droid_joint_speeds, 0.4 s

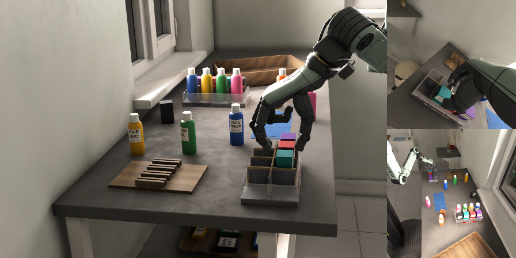R joints -62 4 109 -34 -94 57, 391 360 107, 2 0 -100, 100 -5 2, 46, tips 19 24 149, 30 89 150, 8 89 150, -13 48 79. Torso joints 775. Base. Camera 393 1310 482, 18 -92 -34, -98 -17 -6

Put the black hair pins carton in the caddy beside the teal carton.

[0.43, -0.07, 0.16, 0.06, 0.02, -0.06, 0.60, 0.000, 0.000, 0.000, 0.000, 0.000, 0.000, 0.000, 0.000, 0.000, 0.000, 0.000, 0.000, 0.000, 0.000, 0.000, 0.000]
